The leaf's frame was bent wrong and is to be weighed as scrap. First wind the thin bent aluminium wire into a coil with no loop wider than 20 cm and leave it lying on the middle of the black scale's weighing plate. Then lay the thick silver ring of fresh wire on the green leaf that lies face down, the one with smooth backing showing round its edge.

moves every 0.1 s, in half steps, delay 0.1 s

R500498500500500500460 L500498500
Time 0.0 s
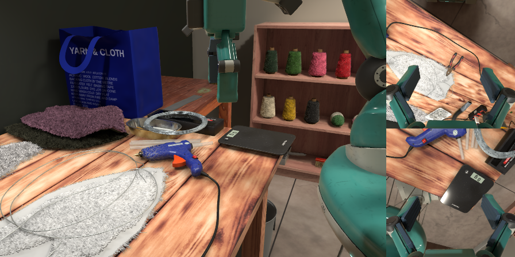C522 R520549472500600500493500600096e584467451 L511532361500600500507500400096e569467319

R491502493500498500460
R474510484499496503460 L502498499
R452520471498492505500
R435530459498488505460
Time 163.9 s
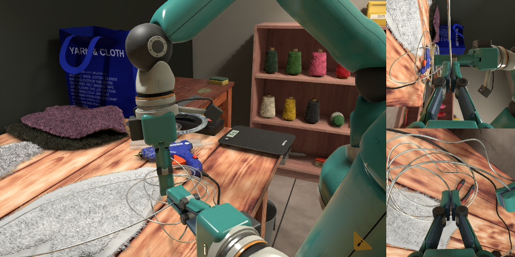C522 R488574367508599487514486402001e539486410 L494568348446500584500400500000e545501281

R493498505503528497500
R488500509509556494500
R483500511512578491500
R481500516512590491500
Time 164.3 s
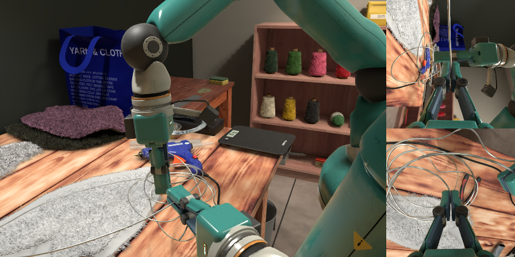C522 R486575368507599489483491402001e538487409 L494568348446500584500400500000e545501281

R479500523512594493500
R482500526510596494500
R483500528507596497500
R485500532506594500500
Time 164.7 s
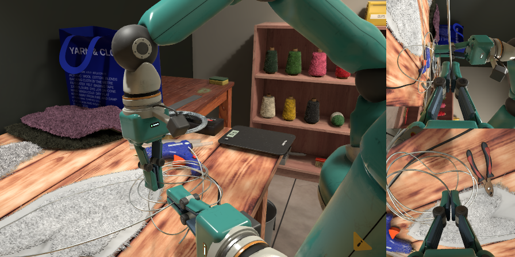C522 R482575372507599492428500431000e536490410 L495568348447500585500400500000e545501281

R489498532506584500500
R496498527506566500500
R497498514504536500500
hold
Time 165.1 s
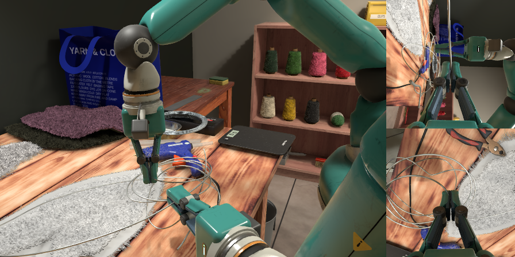C522 R479576380503600494401502489000e536489413 L495568348447500585500400500000e545501281

R502496499500502500500
R502496499
hold
R502498499500502500516
hold
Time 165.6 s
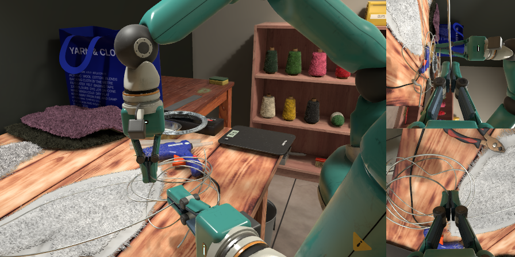C522 R479576380503600494400502491000e536489414 L495568348447500585500400500000e545501281

hold
hold
hold
hold
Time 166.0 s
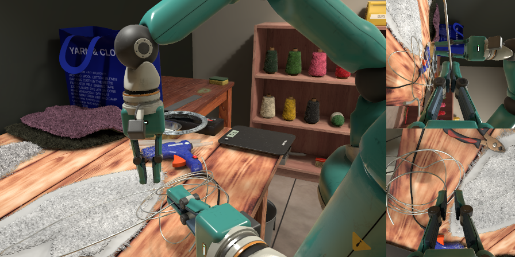C522 R479576380503600494400502492013e536489414 L495568348447500585500400500000e545501281

hold
hold
hold
hold
